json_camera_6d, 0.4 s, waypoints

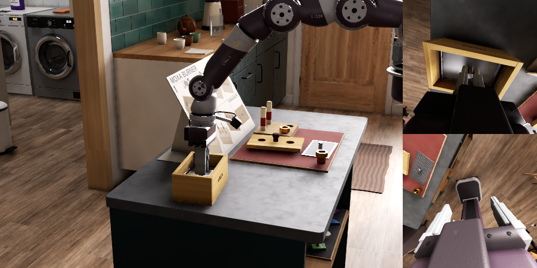R 630 -210 1693, 1 95 32, 92 -14 38, 94. L 1 93 1500, -2 97 25, 28 -24 93, 14. Base. Camera 1495, -1 -95 -32
{"right": {"position": [0.630, -0.210, 1.693], "rotation": [-0.402, -0.289, 0.869, 0.916, -0.142, 0.376], "gripper": 0.094}, "left": {"position": [0.001, 0.093, 1.500], "rotation": [-0.961, -0.089, 0.263, 0.277, -0.236, 0.932], "gripper": 0.014}, "base": [0.000, 0.000, 0.000]}

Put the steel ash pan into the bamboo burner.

{"right": {"position": [0.630, -0.210, 1.693], "rotation": [-0.402, -0.289, 0.869, 0.916, -0.142, 0.376], "gripper": 0.094}, "left": {"position": [0.001, 0.120, 1.507], "rotation": [-0.961, -0.087, 0.263, 0.277, -0.306, 0.911], "gripper": 0.000}, "base": [0.000, 0.000, 0.000]}
